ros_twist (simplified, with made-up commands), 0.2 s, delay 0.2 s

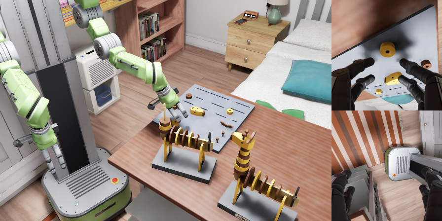R 387 -195 93, -23 0 -97, -97 1 23, 126, tips 18 -74 147, 18 74 147, -18 74 147, -18 -74 147. L 502 327 72, 11 41 -91, -96 26 0, 46, tips 18 31 147, 18 -31 147, -18 -31 147, -18 31 147. Base. Camera 1234 -314 855, -62 48 -62, 63 77 -3

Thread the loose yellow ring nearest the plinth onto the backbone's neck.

right_twist: {linear: {x: 0.000, y: 0.000, z: 0.000}, angular: {x: 0.00, y: 0.00, z: 0.00}}
right_gripper: {position: 0.126}
right_thumb: {thumb_x: 0.000, thumb_y: 0.000, thumb_z: 0.000}
right_index: {index_x: 0.000, index_y: 0.000, index_z: 0.000}
right_middle: {middle_x: 0.000, middle_y: 0.000, middle_z: 0.000}
right_ring: {ring_x: 0.000, ring_y: 0.000, ring_z: 0.000}
left_twist: {linear: {x: -0.001, y: -0.001, z: -0.056}, angular: {x: 0.00, y: 0.00, z: 0.00}}
left_gripper: {position: 0.046}
left_thumb: {thumb_x: 0.000, thumb_y: 0.000, thumb_z: 0.000}
left_index: {index_x: 0.000, index_y: 0.000, index_z: 0.000}
left_middle: {middle_x: 0.000, middle_y: 0.000, middle_z: 0.000}
left_ring: {ring_x: 0.000, ring_y: 0.000, ring_z: 0.000}
cmd_vel: {linear: {x: 0.000, y: 0.000}, angular: {z: 0.00}}
